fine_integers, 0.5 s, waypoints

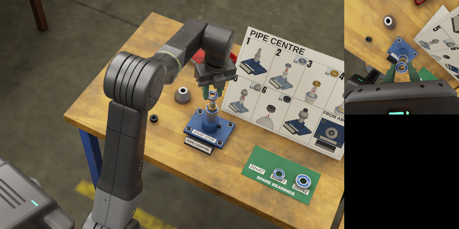R 573 -57 185, 0 0 -100, 67 -74 0, 33. Base. Camera -270 -323 1266, 54 25 -81, 44 -90 1
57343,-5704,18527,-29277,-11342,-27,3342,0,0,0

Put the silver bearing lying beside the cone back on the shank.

57389,-6310,17607,-29257,-11325,2,10,-42,-9,0
